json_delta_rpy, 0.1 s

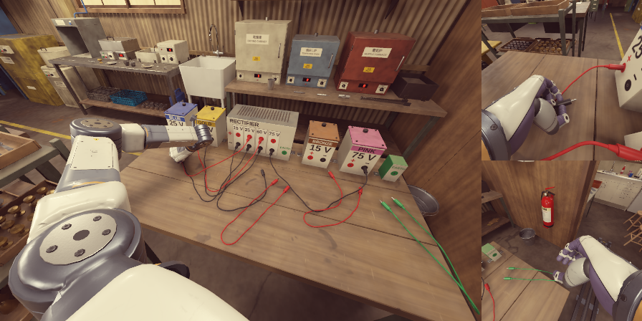R 526 -288 302, 42 28 -86, 55 -84 0, 22, tips 15 29 124, 21 65 126, 4 65 125, -12 66 122, -28 68 109. L 449 676 4, 29 41 -87, 82 -57 1, 0, tips 18 -35 106, 19 -57 108, 6 -44 71, -10 -40 63, -21 -39 56. Base. Head 39 41. Camera 117 53 545, 59 47 -66, 62 -78 0

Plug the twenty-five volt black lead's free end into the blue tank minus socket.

{"left": {"position": {"x": 2.2, "y": 4.0, "z": 7.1}, "rotation": {"roll": -1.1, "pitch": -1.0, "yaw": -3.0}, "thumb": {"thumb_x": 0.0, "thumb_y": 4.0, "thumb_z": 2.2}, "index": {"index_x": -1.0, "index_y": -3.9, "index_z": 2.3}}}
